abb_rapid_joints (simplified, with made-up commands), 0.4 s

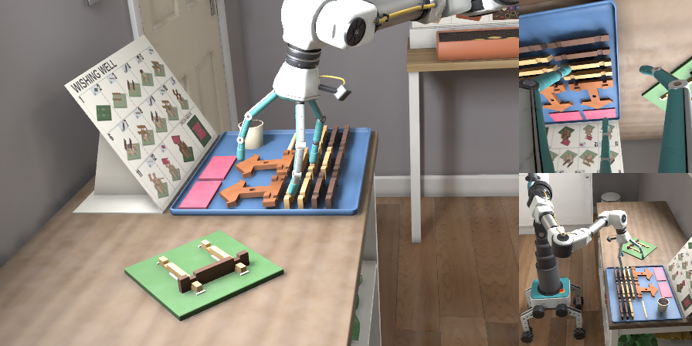R joints 64 72 -68 126 66 -84 1, 539 -350 884, 25 -4 -97, 60 79 12, 148, tips 0 -80 199, 69 40 200, -70 40 200. Torso joints 331. Base. Camera 310 850 1383, 21 -90 -38, -98 -18 -10
MoveAbsJ [63.9,71.7,-68.2,126.1,66.1,-83.5,1.4], v10, fine, tool0;
g_MoveTo 147.8;
Set_thumb [0.0,-80.4,199.3];
Set_index [69.3,40.0,199.6];
Set_middle [-69.6,40.3,199.9];
Set_torso [330.6];
Set_base [0.0,0.0,0.0];

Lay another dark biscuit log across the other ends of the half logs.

MoveAbsJ [60.0,79.2,-68.5,125.6,67.1,-74.8,-10.9], v150, fine, tool0;
g_MoveTo 148.3;
Set_thumb [0.0,-80.6,199.3];
Set_index [69.6,40.1,199.6];
Set_middle [-69.9,40.5,199.8];
